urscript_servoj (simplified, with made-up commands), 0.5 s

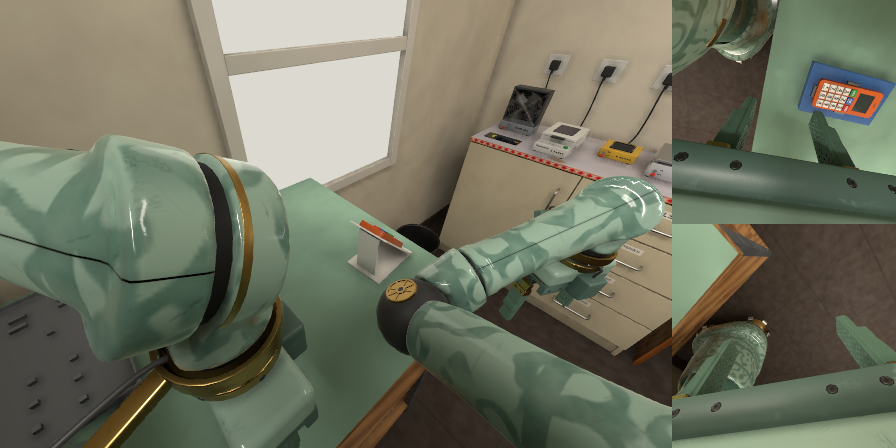R joints 73 -21 67 120 49 149 29, 402 -424 47, 0 0 -100, 2 -100 0, 110. L joints 120 16 -84 131 143 -106 89, 300 28 174, 0 0 -100, 87 49 0, 60. Torso joints 217. Base. Camera 204 -18 461, 75 -17 -63, -21 -98 0
right: servoj([1.2808, -0.3661, 1.1621, 2.0978, 0.8631, 2.5937, 0.5075])
right: rq_move(0)
left: servoj([2.0910, 0.2770, -1.4574, 2.2886, 2.4900, -1.8580, 1.5547])
left: rq_move(116)
set_torso([0.217])
set_base([0.000, 0.000, 0.0000])

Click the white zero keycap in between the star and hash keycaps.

halt
